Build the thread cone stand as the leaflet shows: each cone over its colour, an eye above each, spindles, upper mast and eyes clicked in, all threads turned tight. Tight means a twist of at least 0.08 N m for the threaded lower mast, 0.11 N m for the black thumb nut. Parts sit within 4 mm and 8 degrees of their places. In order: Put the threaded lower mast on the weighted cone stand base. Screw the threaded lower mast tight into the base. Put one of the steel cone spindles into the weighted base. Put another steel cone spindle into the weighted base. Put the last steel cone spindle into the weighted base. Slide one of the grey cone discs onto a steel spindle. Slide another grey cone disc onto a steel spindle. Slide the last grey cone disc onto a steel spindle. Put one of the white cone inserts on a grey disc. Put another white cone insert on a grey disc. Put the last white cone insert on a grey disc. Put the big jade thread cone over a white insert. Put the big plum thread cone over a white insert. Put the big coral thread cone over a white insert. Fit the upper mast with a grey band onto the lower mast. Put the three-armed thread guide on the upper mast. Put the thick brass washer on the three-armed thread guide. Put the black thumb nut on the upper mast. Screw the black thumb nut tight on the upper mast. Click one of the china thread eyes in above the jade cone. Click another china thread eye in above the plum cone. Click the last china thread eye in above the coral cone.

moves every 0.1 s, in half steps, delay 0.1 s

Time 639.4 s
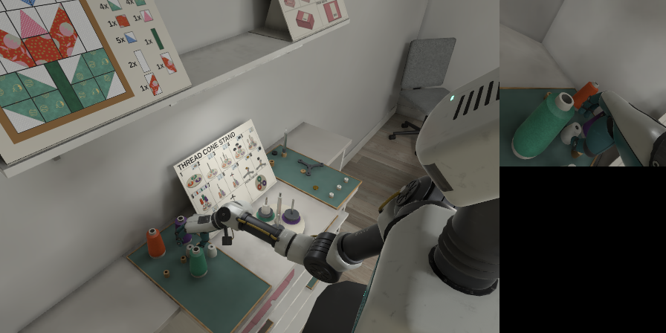C538 R456725429466594502406466505045t515517624i524577625m507577625r490540566l478539560e553671378

R501522498
R501510498
hold
hold
Rt500505500i500495500m500495500
hold
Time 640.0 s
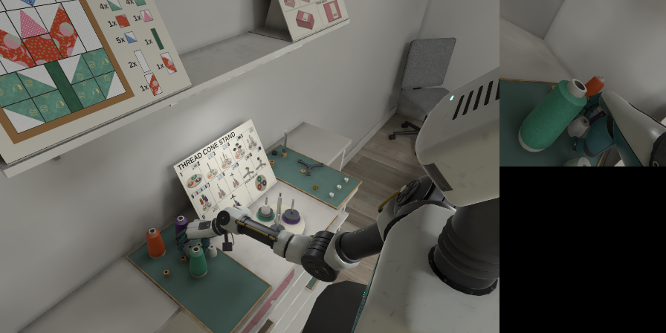C538 R456729429466594502406465505044t515517624i524577625m507577625r490540566l478539560e552670378

Rm500495500
Rt500504500i500496500m500495500
Ri500496500m500495500
Rt500504500i500496500m500495500
Rt500504500i500496500m500495500
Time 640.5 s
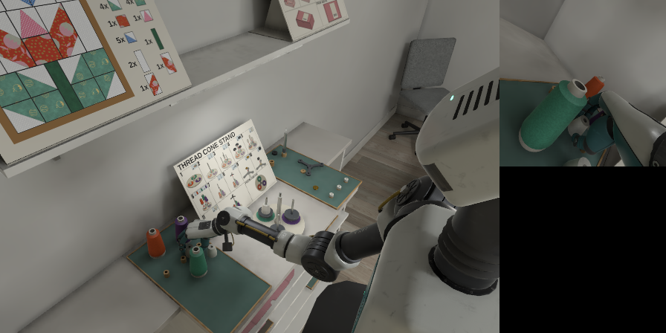C538 R456729429466594502406466505030t515523624i524569625m507568625r490540566l478539560e552670378

Rt500499500i500496500m499500500
Ri500498500
Rt500505499m500497499l500500499
Rt501510498i499499499m500495498r500500497l501500497
Rt500507499m500497499
Rm500497499r500500497l501501497
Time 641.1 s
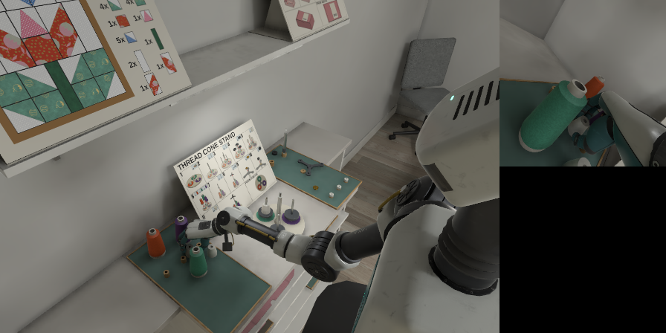C538 R456729429466594502406466505026t515525624i524567625m506566625r490540564l479539558e552670378

Rt500506499i500498500r500500497
Rr500500497l500500498
Rl500500498
Rm500496499r500501498
Ri500497499l500501498
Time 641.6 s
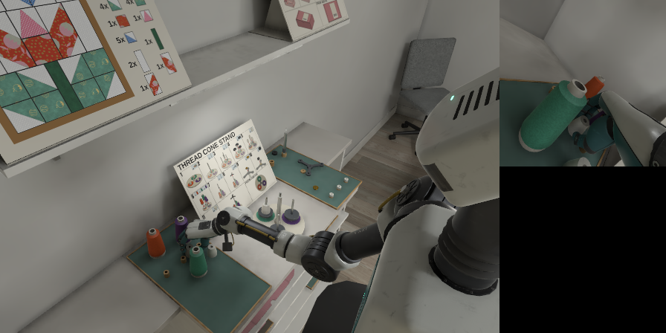C538 R456729429466594502406466505026t515525624i524567625m506566625r491540560l479540554e552670378

Rt500507499r499501498
Rl500501499
Rr500501498l500501499
hold
Rr500501499
hold
Rt501508498l500500499
hold
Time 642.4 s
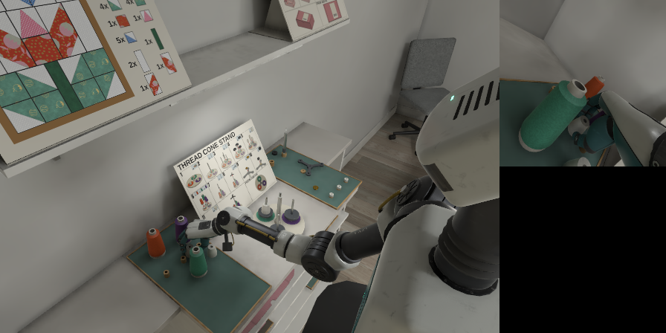C538 R456729429466594502406466505026t515525624i524566625m506566625r490542557l478541552e552670378

Rr500501499
R499498497m500495498
Rl500501500
hold
hold
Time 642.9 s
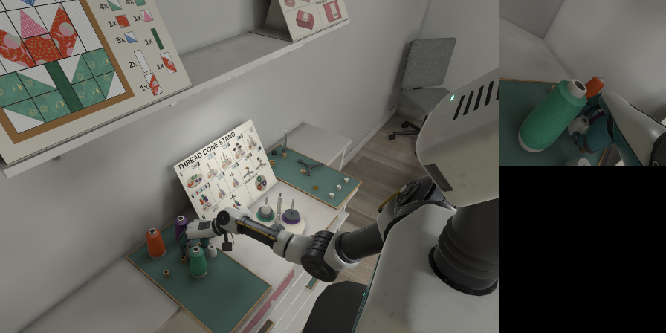C538 R456729429466594502406466505025t516526624i524567625m506566625r490543556l478542551e552670378

Rt500504500i500498500m500498500
Rt499500500i500500501m500500501l500499500
Rt500498500i500502500m500502500
Rt500496499i500504499m500504499
Rt500494500i500507499m500508499r500499502l501500501
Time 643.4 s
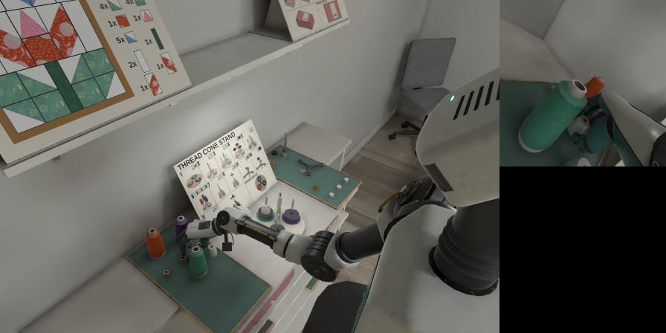C538 R456729429466594502406466505030t516523624i524569625m506569625r490543556l478541551e552670378

Rr500500504l501499504
Rm500504500r500499504l501499503
Rl501498505
Rr500497504l500499504
Ri499500501r500498504l500499504
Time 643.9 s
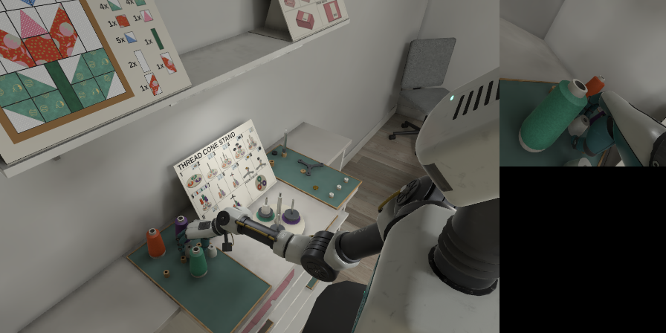C538 R456729429466594502406466505041t515519624i524575625m506575625r490541562l479539557e552670378

R501484498t500499500i499502501m500501501
R501464498m500501500r500500502
R510446499501498494500i500501500m500501500r500500502
R526442499500500484500
R542446499498500471500
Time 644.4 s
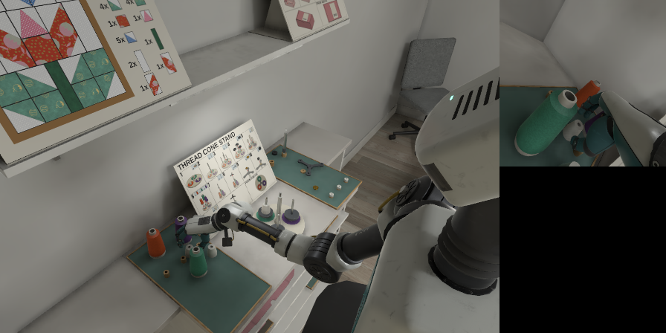C538 R458721429470595502405470504043t515518624i524576626m506576625r490540566l478539559e555672377

R554454498497500464500
R559466501498500462500
R562480501497500464500
R549498498498500471500
R529518498
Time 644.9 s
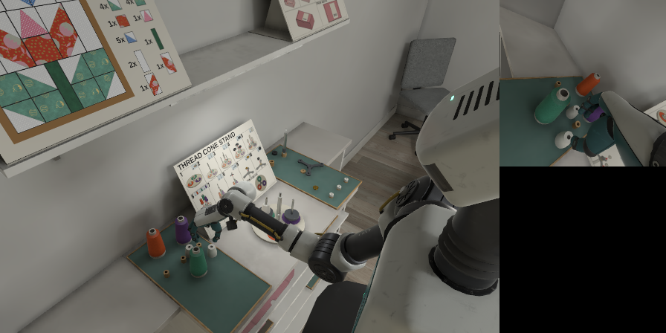C538 R472715430497600500400497505043t515518624i524576626m506576625r490540566l478539559e557672378

R511526497
hold
hold
hold
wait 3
R499512497501500498500
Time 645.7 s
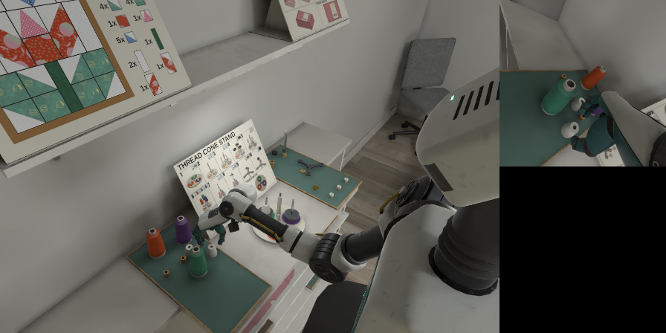C538 R474719430499600500400499505043t515518624i524576626m506576625r490540566l478539559e557672378

R499530497
R499540497
R501536498
R501528498
R501522498
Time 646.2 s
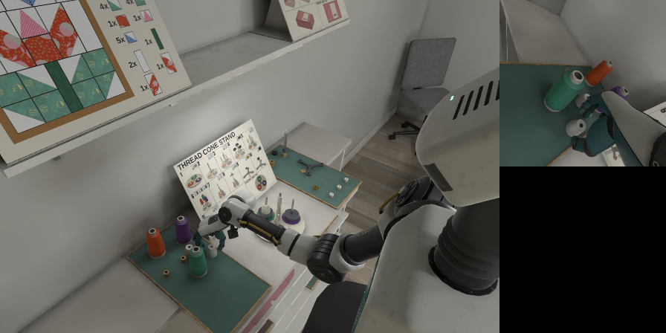C538 R473727430500600500400500505043t515518624i524576626m506576625r490540566l478539559e556672377

hold
hold
hold
Rt500505500i500494500m500495500
hold
Rt500505500i500494500m500495500
